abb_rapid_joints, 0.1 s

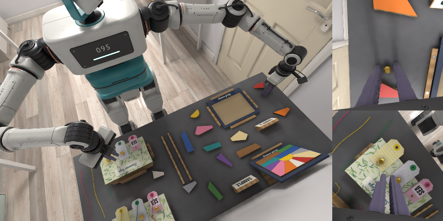R joints 87 35 -86 105 -92 93 25, 437 -125 929, 0 0 -100, -71 70 0, 8. L joints 66 77 -84 51 97 -74 -12, 375 690 812, -1 0 -100, 27 -96 0, 27. Torso joints 362. Base. Camera 680 73 1598, -47 10 -88, 36 93 -9
T_ROB_R: MoveAbsJ [87.1,34.6,-86.3,104.6,-91.6,92.6,24.8], vmax, fine, tool0;
T_ROB_R: g_MoveTo 8.1;
T_ROB_L: MoveAbsJ [66.2,77.5,-83.7,51.2,96.7,-74.0,-11.8], vmax, fine, tool0;
T_ROB_L: g_MoveTo 27.0;
Set_torso [361.8];
Set_base [0.0,0.0,0.0];

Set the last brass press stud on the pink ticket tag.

T_ROB_R: MoveAbsJ [86.8,37.9,-86.2,103.1,-91.8,92.4,-0.5], vmax, fine, tool0;
T_ROB_R: g_MoveTo 12.0;
T_ROB_L: MoveAbsJ [65.9,77.6,-83.9,51.7,96.5,-73.2,-11.9], vmax, fine, tool0;
T_ROB_L: g_MoveTo 0.0;
